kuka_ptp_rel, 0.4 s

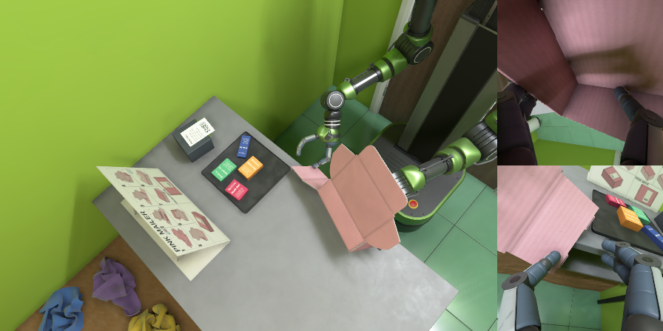R joints 17 -15 98 53 -61 11, 531 -244 7, 90 -4 -42, 15 -91 40, 61, tips 0 -38 145, 12 40 146, -12 40 147. L joints -17 17 87 11 -97 74, 606 103 55, 42 35 -83, -40 -76 -52, 111, tips 0 61 146, 12 -70 144, -12 -63 147. Torso joints 655. Base. Camera 1033 160 1304, -23 -38 -90, -71 70 -12

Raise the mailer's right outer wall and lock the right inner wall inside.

R: PTP_REL {A1 1.43, A2 2.71, A3 8.75, A4 -0.22, A5 -15.43, A6 10.93}
R: GRIP(71.3)
R: SET_thumb({thumb_x 0.0, thumb_y -2.0, thumb_z 0.6})
L: PTP_REL {A1 0.00, A2 -0.37, A3 0.70, A4 0.00, A5 -0.17, A6 0.02}
L: GRIP(109.6)
L: SET_thumb({thumb_x 0.0, thumb_y 3.3, thumb_z -0.6})
L: SET_index({index_x 0.0, index_y 5.6, index_z 0.5})
SET_base({forward 0.5, left -0.2, turn_left 0.04})
